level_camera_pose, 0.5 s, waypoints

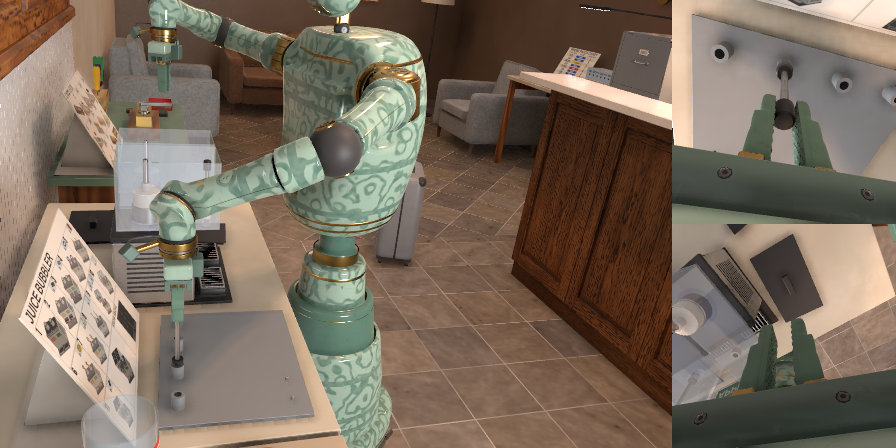R -433 330 1646, 0 100 0, 7 0 100, 15. L -234 607 970, 0 100 -1, -26 1 96, 17. Base. Camera 762, 4 38 92, 99 -10 0
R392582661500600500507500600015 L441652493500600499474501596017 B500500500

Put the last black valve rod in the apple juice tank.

R392583661 L442644493500600499474501596000
